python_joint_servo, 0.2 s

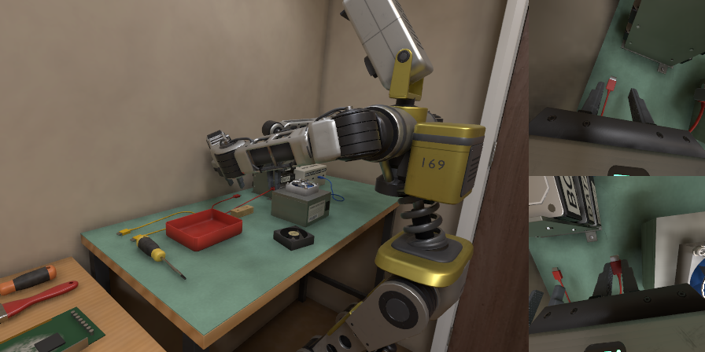R joints 89 8 -94 81 -95 93 152, 458 -6 896, 3 -15 -99, -98 -18 0, 17. L joints 71 18 -66 54 -90 71 -50, 604 52 883, 12 -53 -84, -98 -21 0, 44. Torso joints 381. Base. Camera -234 774 1184, 67 -70 -23, -71 -70 5
right.servo_j([1.545, 0.139, -1.643, 1.408, -1.658, 1.623, 2.659])
right.gripper.move(0.017)
left.servo_j([1.241, 0.318, -1.149, 0.949, -1.576, 1.238, -0.868])
left.gripper.move(0.044)
torso.move(0.381)
base.move(0.000, 0.000, 0.000)

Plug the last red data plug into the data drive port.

right.gripper.move(0.000)
left.servo_j([1.219, 0.269, -1.158, 0.874, -1.581, 1.206, -0.917])
